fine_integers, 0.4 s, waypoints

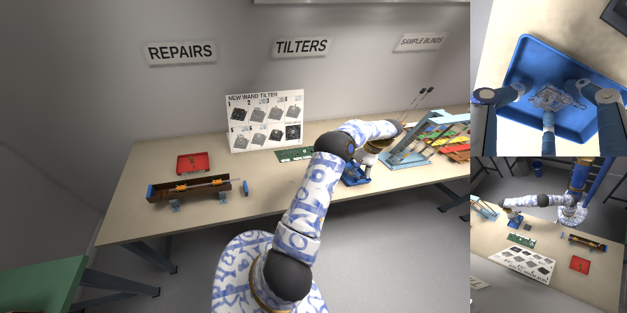R 368 -503 871, 0 0 -100, 100 -5 0, 52, tips 0 -34 146, 29 17 147, -29 17 147. Base. Head -11 46. Camera 19 135 1460, 68 -14 -72, -20 -98 0
36778,-50329,87050,-22738,-21599,-11,5160,0,-3413,14645,2906,1671,14685,-2919,1694,14681,0,0,0,-1998,7979

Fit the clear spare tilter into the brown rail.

36771,-50401,87032,-22743,-21604,1,3333,0,-2394,14645,1933,1157,14684,-1946,1179,14680,1,-3,0,-2000,7979
